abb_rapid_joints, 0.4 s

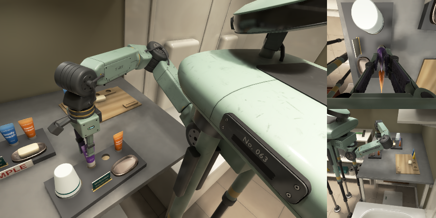R joints -10 112 -73 118 -62 94 21, 326 375 947, 0 -1 -100, 93 36 0, 15. Torso joints 589. Base. Camera -92 371 1408, 70 -41 -58, -40 -90 14
MoveAbsJ [-10.0,112.5,-72.9,118.0,-61.9,93.6,20.9], vmax, fine, tool0;
g_MoveTo 15.4;
Set_torso [589.1];
Set_base [0.0,0.0,0.0];

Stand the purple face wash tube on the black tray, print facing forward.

MoveAbsJ [-9.7,112.1,-73.5,118.5,-62.5,93.2,20.8], vmax, fine, tool0;
g_MoveTo 10.2;
Set_base [-0.1,0.0,0.0];
